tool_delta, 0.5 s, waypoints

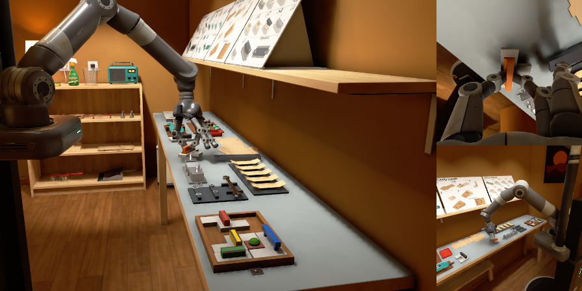R -115 362 1503, 4 98 -21, 91 -12 -39, 6, tips 0 -16 175, 30 102 174, 0 14 177, -30 97 176. Base. Camera 419, 0 24 97, 100 -1 0

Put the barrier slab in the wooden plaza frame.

R423552461498498495494t500523489i500506496m500467482r500500500 B500500500
